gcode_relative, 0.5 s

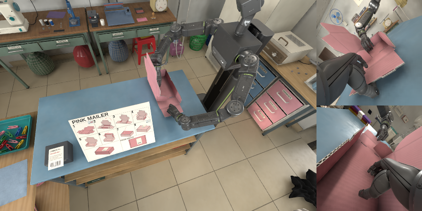R 572 -47 845, 2 -2 -100, 14 99 -2, 52, tips 13 7 105, 17 72 106, 3 72 105, -10 73 102, -23 74 92. L 559 230 833, 9 -44 -89, -18 88 -45, 25, tips 15 -13 90, 13 -65 91, 5 -37 62, -8 -34 56, -18 -32 50. Base. Camera 870 713 1777, -21 -50 -84, -95 30 6

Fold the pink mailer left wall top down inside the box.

T1 G91 G1 X-0.2 Y-0.4 Z-14.4
T2 G91 G1 X-0.3 Y-0.2 Z0.3 A0.0 B0.0 C0.0 S25.1
T2 M100 (thumb) -1.4 0.3 0.0
